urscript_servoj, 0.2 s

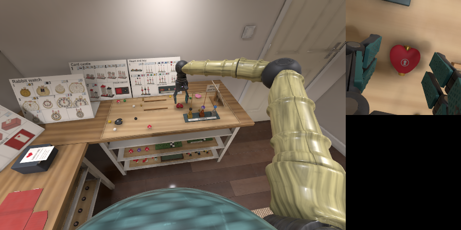R joints 101 32 67 81 109 81 -132, 842 -157 81, -14 1 -99, 7 100 0, 68. Torso joints 575. Base. Head -7 45. Camera 131 -10 651, 70 -9 -71, -12 -99 0
servoj([1.7675, 0.5585, 1.1759, 1.4158, 1.8979, 1.4058, -2.2955])
rq_move(101)
set_torso([0.575])
set_base([0.000, 0.000, 0.0000])
set_head([-0.1228, 0.7855])

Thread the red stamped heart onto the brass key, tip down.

set_base([0.000, 0.000, -0.0003])
